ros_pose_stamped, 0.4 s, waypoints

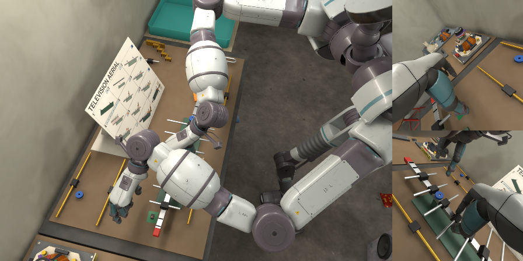R 670 76 99, 0 0 -100, 100 7 0, 17, tips 21 31 153, 23 81 155, 9 56 79. L 856 241 110, -4 3 -100, -57 -82 0, 65, tips 22 1 153, 22 -114 155, 9 -54 93. Base. Camera 730 687 1119, -11 -58 -80, -99 13 5
right_pose: {position: {x: 0.6702, y: 0.0761, z: 0.0989}, orientation: {x: 0.682, y: 0.731, z: 0.000, w: 0.001}}
right_gripper: {position: 0.0171}
right_thumb: {thumb_x: 0.0208, thumb_y: 0.0310, thumb_z: 0.1533}
right_index: {index_x: 0.0232, index_y: 0.0814, index_z: 0.1554}
right_middle: {middle_x: 0.0089, middle_y: 0.0556, middle_z: 0.0788}
left_pose: {position: {x: 0.8557, y: 0.2415, z: 0.1104}, orientation: {x: -0.955, y: 0.297, z: 0.025, w: 0.009}}
left_gripper: {position: 0.0647}
left_thumb: {thumb_x: 0.0220, thumb_y: 0.0012, thumb_z: 0.1532}
left_index: {index_x: 0.0217, index_y: -0.1138, index_z: 0.1547}
left_middle: {middle_x: 0.0088, middle_y: -0.0539, middle_z: 0.0927}
base: {forward: 0.0000, left: 0.0000, turn_left: 0.000}

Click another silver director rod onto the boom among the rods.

right_pose: {position: {x: 0.6604, y: 0.0611, z: 0.1346}, orientation: {x: 0.682, y: 0.731, z: 0.000, w: 0.002}}
right_gripper: {position: 0.0223}
right_thumb: {thumb_x: 0.0210, thumb_y: 0.0265, thumb_z: 0.1531}
right_index: {index_x: 0.0221, index_y: 0.0876, index_z: 0.1545}
right_middle: {middle_x: 0.0089, middle_y: 0.0546, middle_z: 0.0818}
left_pose: {position: {x: 0.8343, y: 0.2424, z: 0.0926}, orientation: {x: -0.967, y: 0.241, z: 0.077, w: 0.018}}
left_gripper: {position: 0.0410}
left_thumb: {thumb_x: 0.0219, thumb_y: -0.0157, thumb_z: 0.1480}
left_index: {index_x: 0.0227, index_y: -0.0974, index_z: 0.1424}
left_middle: {middle_x: 0.0084, middle_y: -0.0540, middle_z: 0.0923}
base: {forward: -0.0002, left: -0.0001, turn_left: 0.000}
